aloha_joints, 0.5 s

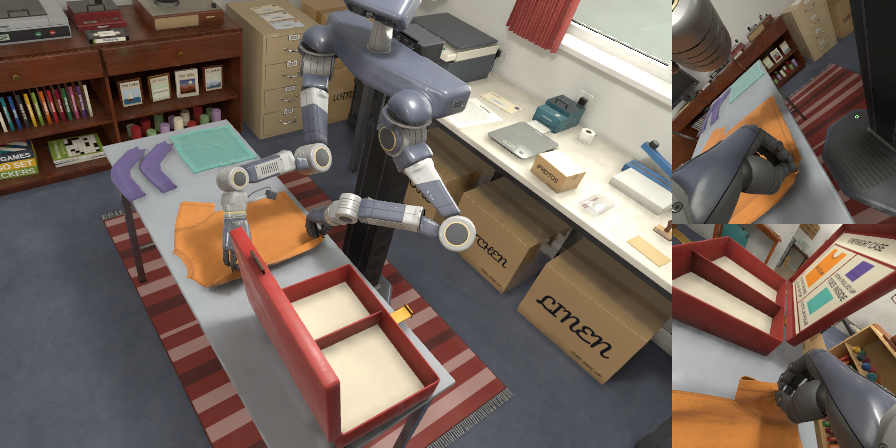R joints -55 50 51 62 -2 -76 -61, 518 151 91, 2 5 -100, 34 94 6, 0, tips 16 44 122, 21 57 125, 4 54 124, -12 52 121, -27 54 109. L joints 90 58 -135 124 65 -50 -49, 221 114 41, 0 0 -100, 0 100 0, 0, tips 16 -53 119, 25 -47 123, 4 -54 125, -12 -48 122, -27 -50 110. Torso joints 576. Base. Camera 932 960 1120, -49 -54 -68, -81 56 13
[1.564, 1.016, -2.361, 2.162, 1.136, -0.873, -0.853, 0.00, 0.016, -0.053, 0.119, 0.025, -0.047, 0.123, 0.004, -0.054, 0.125, -0.012, -0.048, 0.122, -0.027, -0.050, 0.110, -0.961, 0.875, 0.890, 1.080, -0.041, -1.327, -1.067, 0.00, 0.016, 0.044, 0.122, 0.021, 0.057, 0.125, 0.004, 0.054, 0.124, -0.012, 0.052, 0.121, -0.027, 0.054, 0.109, 0.576, 0.000, 0.000, 0.000]

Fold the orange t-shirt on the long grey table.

[1.530, 0.993, -2.335, 2.193, 1.075, -0.921, -0.764, 0.00, 0.019, -0.070, 0.108, 0.020, -0.037, 0.117, 0.005, -0.045, 0.120, -0.012, -0.048, 0.122, -0.027, -0.050, 0.110, -0.950, 0.857, 0.901, 1.167, -0.001, -1.396, -1.099, 0.00, 0.017, 0.053, 0.119, 0.020, 0.048, 0.122, 0.004, 0.053, 0.123, -0.012, 0.053, 0.121, -0.027, 0.054, 0.109, 0.576, 0.000, 0.000, 0.000]
